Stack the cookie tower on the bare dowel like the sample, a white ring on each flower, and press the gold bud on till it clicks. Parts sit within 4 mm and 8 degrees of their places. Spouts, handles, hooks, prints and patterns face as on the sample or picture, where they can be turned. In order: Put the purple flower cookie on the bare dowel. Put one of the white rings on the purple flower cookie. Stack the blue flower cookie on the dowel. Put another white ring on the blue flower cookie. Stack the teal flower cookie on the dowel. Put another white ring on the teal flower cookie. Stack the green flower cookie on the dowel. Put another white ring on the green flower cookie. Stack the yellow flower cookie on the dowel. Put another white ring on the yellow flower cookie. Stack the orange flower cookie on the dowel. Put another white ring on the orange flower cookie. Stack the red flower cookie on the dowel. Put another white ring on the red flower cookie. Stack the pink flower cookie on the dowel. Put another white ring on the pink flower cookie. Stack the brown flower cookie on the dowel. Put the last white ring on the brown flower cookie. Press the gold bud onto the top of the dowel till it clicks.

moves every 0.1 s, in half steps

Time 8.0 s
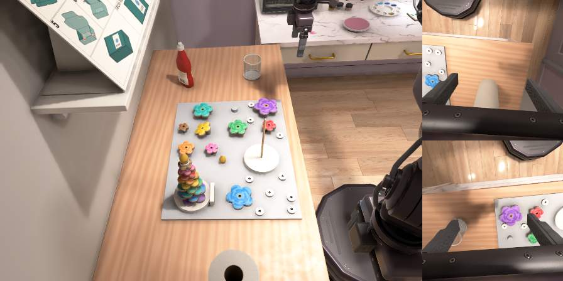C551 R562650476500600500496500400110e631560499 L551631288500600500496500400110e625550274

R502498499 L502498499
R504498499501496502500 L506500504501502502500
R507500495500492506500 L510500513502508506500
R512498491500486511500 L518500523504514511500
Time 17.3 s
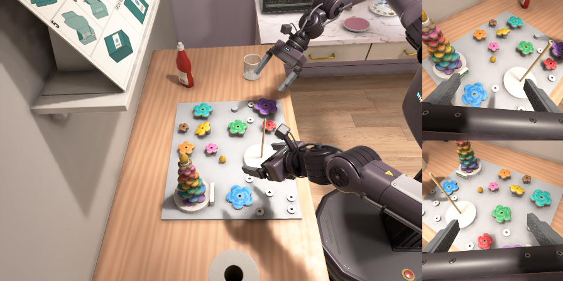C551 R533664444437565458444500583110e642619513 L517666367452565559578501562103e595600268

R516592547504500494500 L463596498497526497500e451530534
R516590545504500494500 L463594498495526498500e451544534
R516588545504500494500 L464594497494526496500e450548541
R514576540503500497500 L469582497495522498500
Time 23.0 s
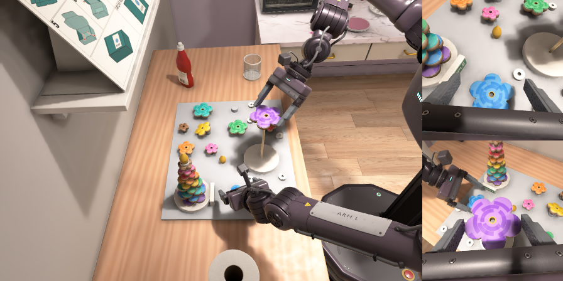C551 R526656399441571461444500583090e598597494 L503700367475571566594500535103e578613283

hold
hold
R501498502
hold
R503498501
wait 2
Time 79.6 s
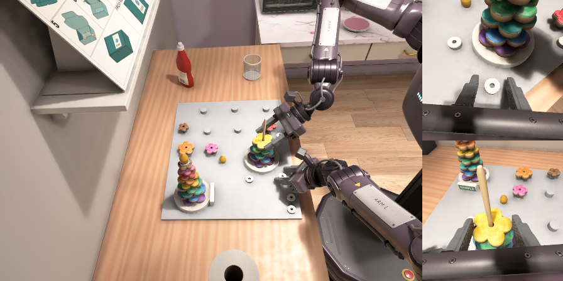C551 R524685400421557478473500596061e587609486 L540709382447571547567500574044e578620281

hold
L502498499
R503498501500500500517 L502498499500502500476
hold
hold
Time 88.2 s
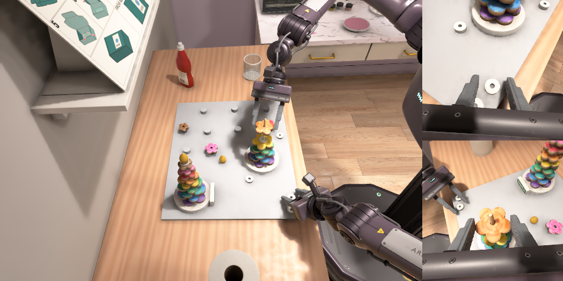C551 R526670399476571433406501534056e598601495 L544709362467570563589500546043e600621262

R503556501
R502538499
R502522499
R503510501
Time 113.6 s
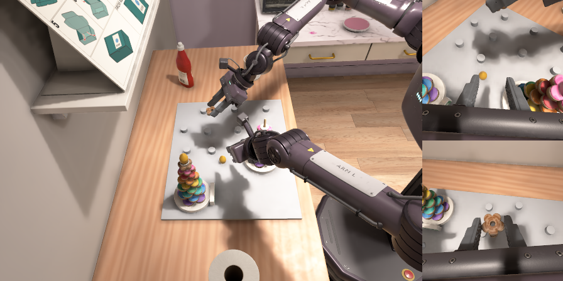C551 R487667420430570485480500598036e586602483 L502682393466571562588500548043e573611291

R584436452499480498500 L451564539501502502500
R585440449500476500500 L458554536501502502500
R587448449502472499500e530476521 L465542531
R591464447501470497500e526482518 L476530522
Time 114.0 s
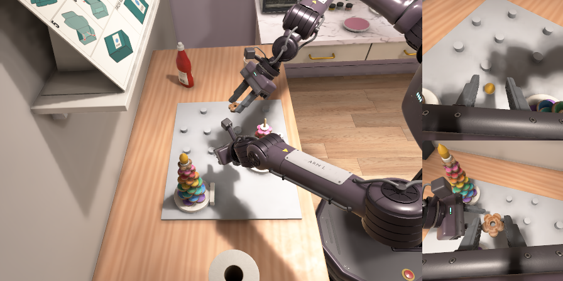C551 R506655410434570473462500592036e593597489 L492693400467571562588500547043e567618304

R592482444499472498500e522494517 L487518511500500500500
R583496450500476500500e514502514 L495506504
R570500460500482500500e507502506
R550504469499488498500e503500503
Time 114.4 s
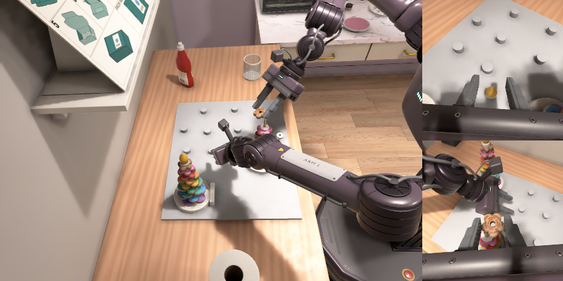C551 R523654400440571463447500585036e597596493 L491695401467571562588500547043e566620308

R531504481500492500500
R516502492500496500500
L502498499
hold
hold
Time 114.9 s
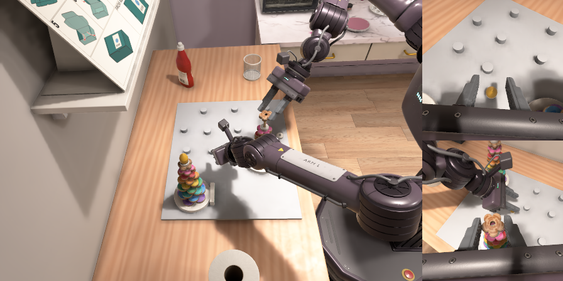C551 R525655399441571461445500584036e598596493 L491695401467571562588500547043e566620307

R501502497500498500500
R501504497500496500500
R502508499500494500500
R503512501500492500500
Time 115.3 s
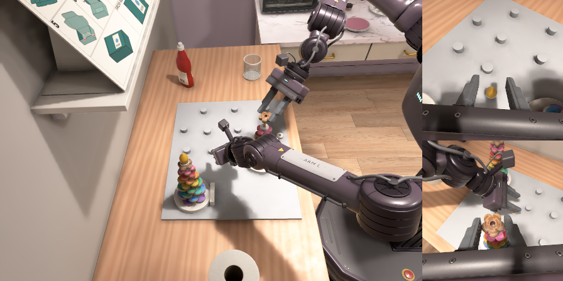C551 R525657399442571459442500582036e598597494 L491695401467571562588500547043e566620307

R503518501
R502524499
R504528499
R504526499
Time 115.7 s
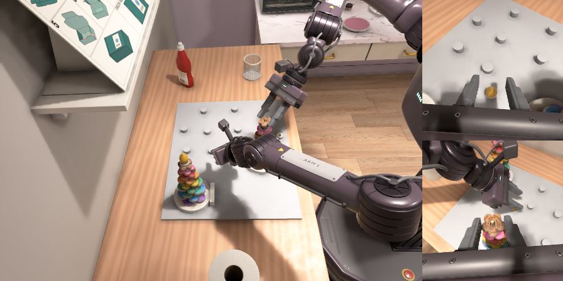C551 R525662399443571458441500581036e598600494 L491695401467571562588500547043e566620307

R502522499
R502516499
hold
R502502499
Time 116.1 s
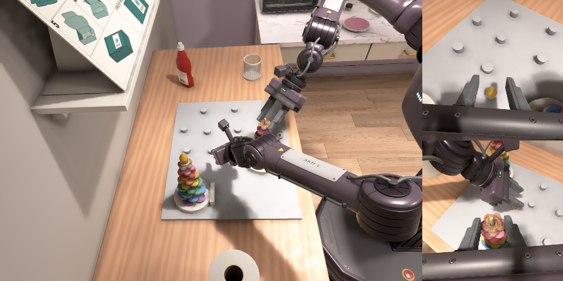C551 R525666399443571458441500581036e597601494 L491695401467571562588500547043e566620307

hold
hold
R504498499500500500517
hold
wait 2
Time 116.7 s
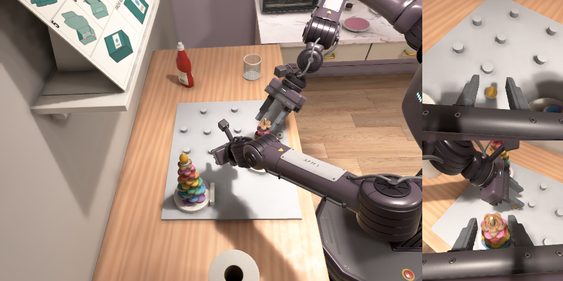C551 R525666399443571458441500581053e597602494 L491695401467571562588500547043e566620307

hold
R511490506
R523484515
R536492527
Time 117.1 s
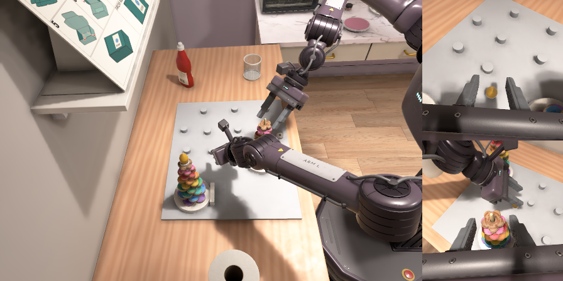C551 R528664401443571458441500581053e600601496 L491695401467571562588500547043e566620307

R542510537
R540542542
R534568543500498500500e541534529
R529580540
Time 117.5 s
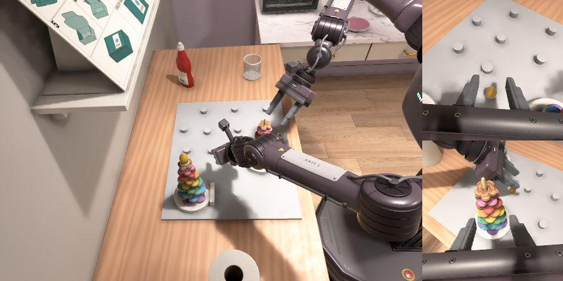C551 R536673410443571458441500580053e610607504 L491695401467571562588500547043e566620308

R529580540500498500500
R531580540
R530574538500498500500
R525562531
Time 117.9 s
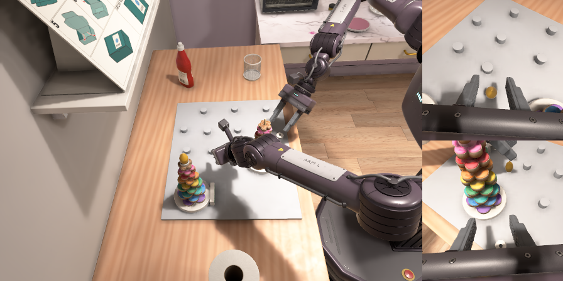C551 R542690419444571457439501580053e620616509 L491695401467571562588500547043e566620308

R518550525
R513534516
R511522511
R506510504
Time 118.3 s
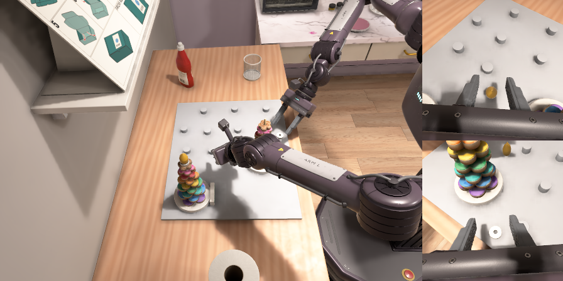C551 R545699423444571457439501579053e624619511 L491695401467571562588500547043e566620308

hold
hold
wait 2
R502504499503498501490
R501512497
